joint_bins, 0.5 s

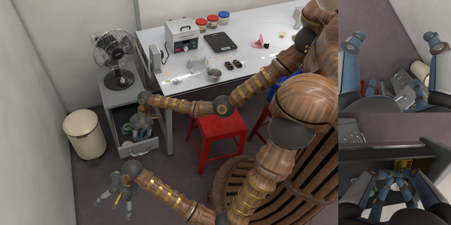R joints -44 42 49 55 -14 -80 -86, 761 104 27, 7 29 -96, -1 96 29, 14, tips 0 -16 177, 15 0 178, -1 17 177, -15 0 178. L joints 84 27 -81 104 19 -88 -124, 640 472 91, 31 13 -94, 56 77 29, 195, tips 0 110 179, 110 0 179, 0 -110 179, -110 0 179. Torso joints 215. Camera 193 795 1259, 31 -58 -76, -89 -45 -2

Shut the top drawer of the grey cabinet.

110 123 126 181 127 91 134 25 128 125 130 129 128 129 129 130 129 126 128 129 128 128 128 128 128 128 128 255 128 128 128 128 128 128 128 128 128 128 128 128 128
